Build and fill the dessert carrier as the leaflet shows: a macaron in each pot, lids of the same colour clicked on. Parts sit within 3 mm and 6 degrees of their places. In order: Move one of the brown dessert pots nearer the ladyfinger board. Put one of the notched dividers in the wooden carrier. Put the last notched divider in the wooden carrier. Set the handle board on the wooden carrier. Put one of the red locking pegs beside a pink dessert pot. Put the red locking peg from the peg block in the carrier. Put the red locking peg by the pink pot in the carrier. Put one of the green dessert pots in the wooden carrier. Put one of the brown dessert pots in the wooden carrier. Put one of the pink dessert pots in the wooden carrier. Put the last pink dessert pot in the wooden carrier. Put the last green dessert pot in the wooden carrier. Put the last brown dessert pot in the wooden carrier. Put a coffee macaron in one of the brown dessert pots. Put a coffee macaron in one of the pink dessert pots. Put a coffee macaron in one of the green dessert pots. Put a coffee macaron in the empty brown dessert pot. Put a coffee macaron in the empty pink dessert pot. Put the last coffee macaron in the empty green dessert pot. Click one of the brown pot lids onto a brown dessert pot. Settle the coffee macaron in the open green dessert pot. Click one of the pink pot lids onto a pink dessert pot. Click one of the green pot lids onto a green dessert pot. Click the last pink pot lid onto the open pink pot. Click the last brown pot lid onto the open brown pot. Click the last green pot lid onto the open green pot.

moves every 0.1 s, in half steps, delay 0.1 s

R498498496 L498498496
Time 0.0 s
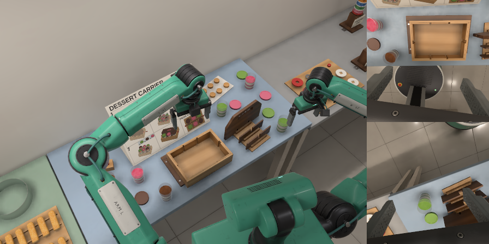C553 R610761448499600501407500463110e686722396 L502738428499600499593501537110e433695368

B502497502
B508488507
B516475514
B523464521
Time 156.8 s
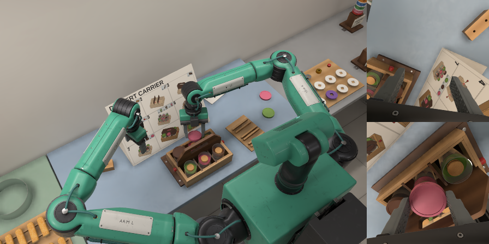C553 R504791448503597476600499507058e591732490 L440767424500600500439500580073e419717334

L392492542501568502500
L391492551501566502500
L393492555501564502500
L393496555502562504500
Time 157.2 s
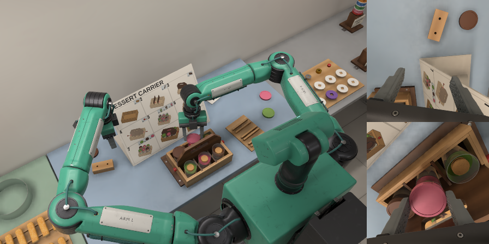C553 R504792447502597475600499507058e591733490 L419766433501600500478500598073e419719340

L393502555502560504500
L402516551502554504500e513506568
L419532544501546502500
L436552535502540504500
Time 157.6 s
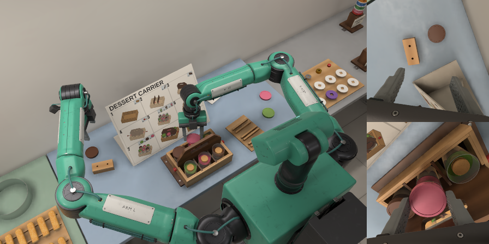C553 R504792447502597475600499507058e591733490 L398770443501600500518500598073e421721353

L453572528502536504500
L469592519501534502500
L486610512501532502500
L496614506501522502500
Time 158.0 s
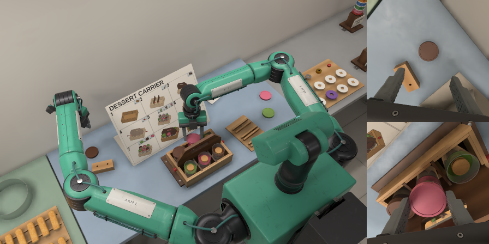C553 R504792447502597475600499507058e591733490 L389790447501600500542500591073e421730359

L502610504
L503588503
L504564500
L504534500
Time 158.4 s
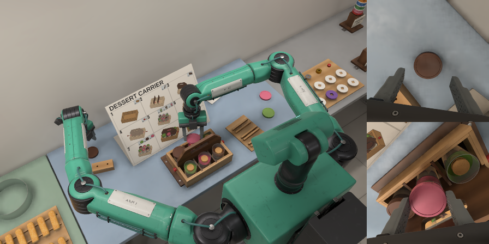C553 R504792447502597475600499507058e591733490 L389809447501600500546500589073e422740361

L504512500
L504498498501500502500
L502496499
L502496499
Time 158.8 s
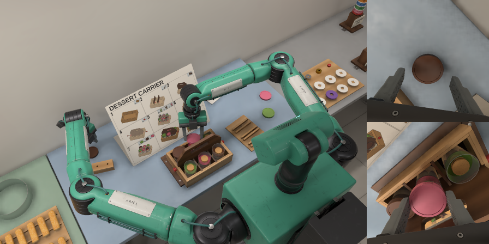C553 R504792447502597475600499507058e591733490 L389811447500600500546500589073e422740361

hold
hold
R504500500 L506496500
R506500500
L504496500
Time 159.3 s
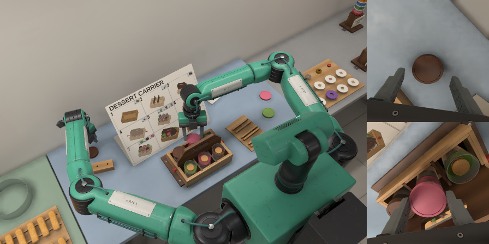C553 R504792447502597475600499507058e591733491 L390811447500600500546500589073e422740361

hold
hold
R503508497501500502500
R503518492503500503500
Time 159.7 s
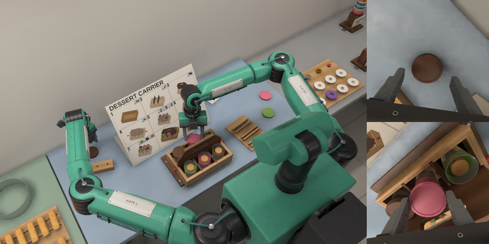C553 R505792447502597476600500507058e592733491 L390811448500600500546500589073e422740361

R504522494
R503516497
R502510495
R503504492
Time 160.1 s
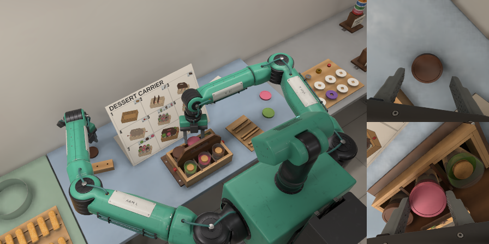C553 R505797446501597477600500507058e591735491 L390811448500600500546500589073e422740361

R503500492
R503498492504500500500
R502502495516500502500
R501504497525500503500
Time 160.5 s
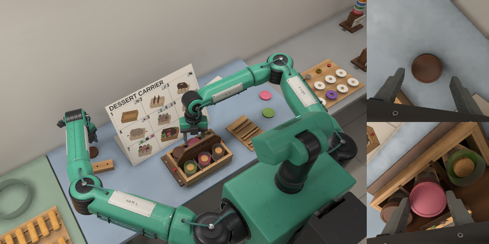C553 R505797445501598482600500507058e590734490 L390811448500600500546500589073e422740361

R502504499531500502500
R504506498531500502500
R504510498520500502500e481480491
R503514501
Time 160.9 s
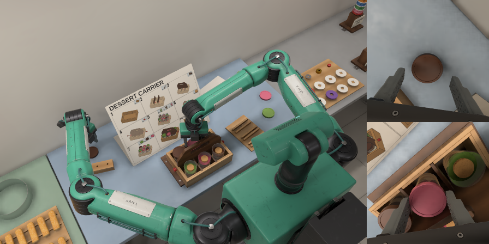C553 R505799445499600501600500507058e585728488 L390811447500600500546500589073e422740361

R503514501
R503520501
hold
R503516501
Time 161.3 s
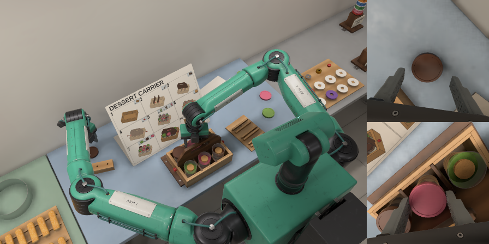C553 R505799445499600502600501507058e585728488 L390811447500600500546500589073e422740361

R503504501
R503490501
R503478501
R504468498
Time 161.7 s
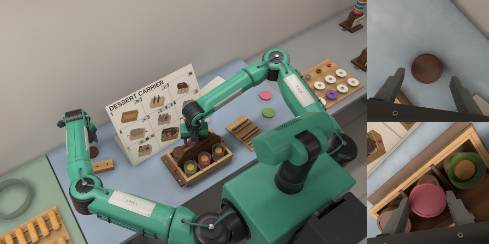C553 R505798445499600502600501507058e586727488 L390812448500600500546500589073e422740361

R503476497
hold
hold
hold
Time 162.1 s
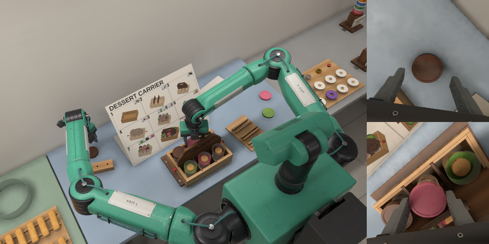C553 R505795445499600502600501507058e586725488 L390811448500600500546500589073e422740361

hold
R504508500 L504496498
R504518500502500499500
R503520501
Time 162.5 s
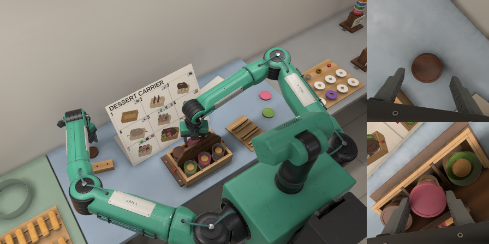C553 R505798445500600502600500507058e586726488 L390811448500600500546500589073e422740361

R502516499503500501500
hold
hold
R503500501
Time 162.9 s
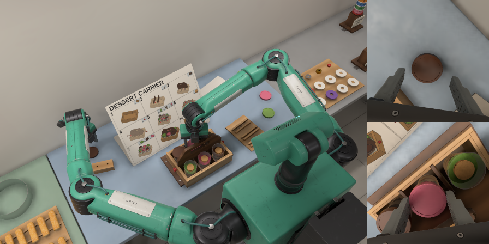C553 R505799445499600503600501507058e585727488 L390811448500600500546500589073e422740361

hold
hold
hold
hold
R502500499502500499510
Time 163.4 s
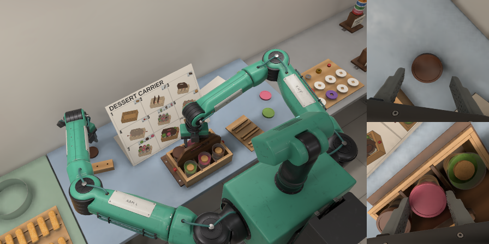C553 R505799445499600503600500507058e585728488 L390811448500600500546500589073e422740361

R502500499502500499504
R504496498
R504476500
R505454502
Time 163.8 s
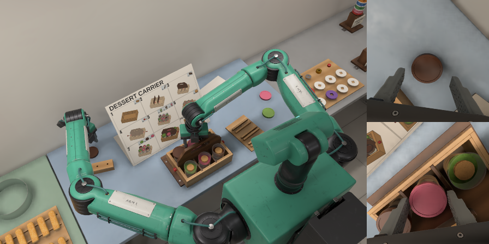C553 R505798445500600504600500507062e585726488 L390811448500600500546500589073e422740361

R511440515500502500500
R519436531
R531450554498502501500
R543466578498504501500
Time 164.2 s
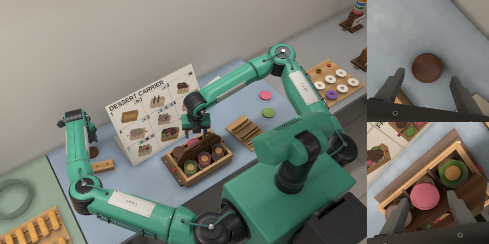C553 R508786452499600503600500506062e593721489 L390811447500600500546500589073e422740361

R555488596500506500500
R560504605500506500500e583506518
R563514610500506500500
R563516610500508500500
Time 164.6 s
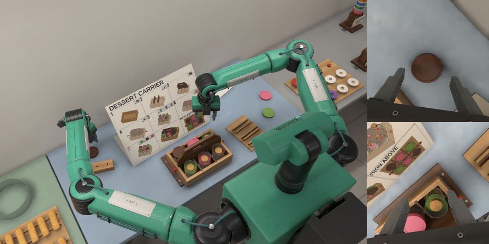C553 R520786474499600503600501501062e611722493 L390811448500600500546500589073e422740361

R565520610499508498500
R563520610499508498500
R563518610500510500500
R561516607500510500500
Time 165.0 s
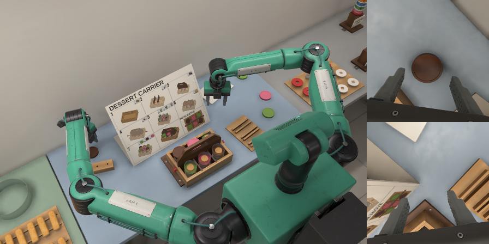C553 R533790498500600502600500495062e626726495 L390811448500600500546500589073e422740361

R562518609500508500500e540510499
R560518609500508500500e532510498
R560516609500510500500 Le503498512
R562518609500510500500
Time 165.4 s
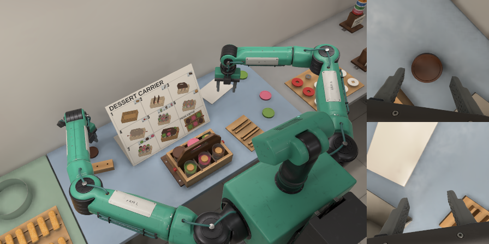C553 R546794522500600500599500488062e635729494 L390811448500600500546500589073e422740361

R563518610500508500500
R559518608500508500500
R560520609500508500500
R559522606503506501500
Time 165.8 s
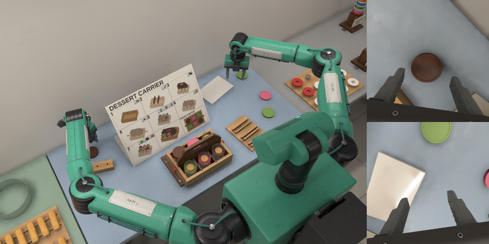C553 R561799549500600499598500482062e637733494 L390811448500600500546500589073e422739361

R555530598503506501500
R546536585
R529540555502502499500
R514536529502502499500
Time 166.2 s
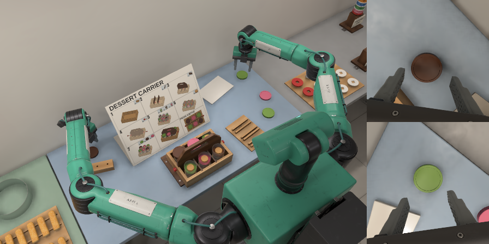C553 R570806564500600499598500479062e632739495 L390811448500600500546500589073e422739361

R505522511
hold
hold
hold
